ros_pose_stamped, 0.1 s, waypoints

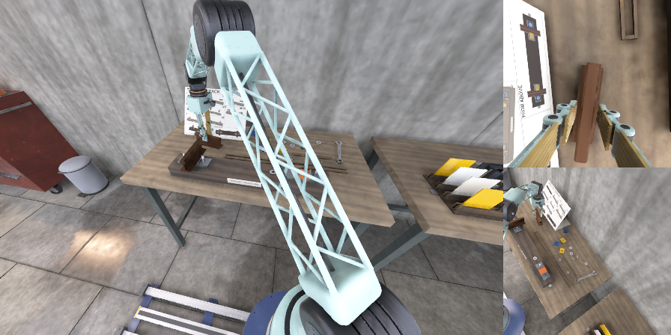R 992 134 64, 0 0 -100, -73 68 0, 41. Base. Head -20 42. Camera 59 182 597, 70 -25 -66, -34 -94 0
pose: {position: {x: 0.9923, y: 0.1342, z: 0.0643}, orientation: {x: 0.398, y: -0.917, z: 0.001, w: 0.002}}
gripper: {position: 0.0411}
base: {forward: 0.0000, left: 0.0000, turn_left: 0.000}
head: {pan: -0.344, tilt: 0.727}

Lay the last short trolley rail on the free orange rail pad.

pose: {position: {x: 0.9920, y: 0.1344, z: 0.0647}, orientation: {x: 0.398, y: -0.917, z: 0.001, w: 0.002}}
gripper: {position: 0.0011}
base: {forward: -0.0002, left: -0.0002, turn_left: 0.000}
head: {pan: -0.333, tilt: 0.726}
